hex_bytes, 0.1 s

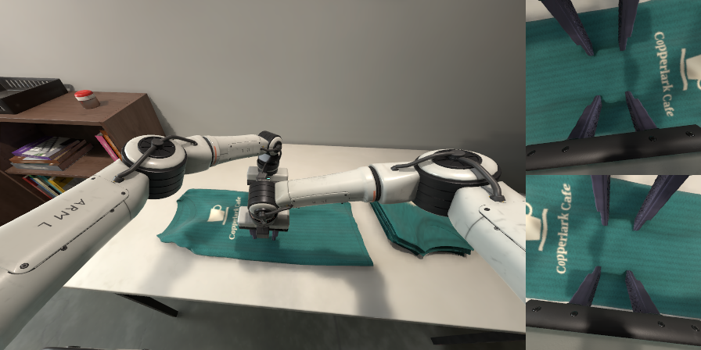R 5 544 272, 2 98 17, 100 0 -7, 51. L 13 543 380, -2 98 -18, -100 0 7, 50. Base. Camera 571, 0 70 71, 100 0 0

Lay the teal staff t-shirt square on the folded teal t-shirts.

8057F98238008008009917F98028268008008009B5800800800
